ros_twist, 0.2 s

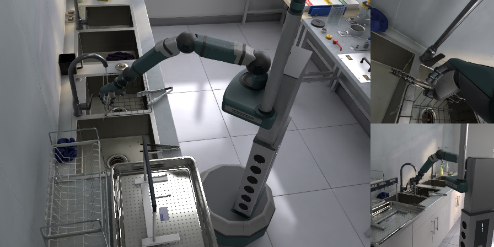R 741 286 68, 4 6 -100, 95 31 6, 17, tips 15 29 125, 25 59 126, 6 63 125. Base. Camera -249 1372 1376, 30 -64 -71, -87 -49 7

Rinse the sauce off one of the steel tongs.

twist: {linear: {x: -0.001, y: 0.000, z: -0.003}, angular: {x: 0.00, y: 0.00, z: 0.00}}
gripper: {position: 0.002}
thumb: {thumb_x: 0.000, thumb_y: 0.000, thumb_z: 0.000}
index: {index_x: 0.000, index_y: 0.000, index_z: 0.000}
middle: {middle_x: 0.000, middle_y: 0.000, middle_z: 0.000}
cmd_vel: {linear: {x: 0.000, y: 0.000}, angular: {z: 0.00}}
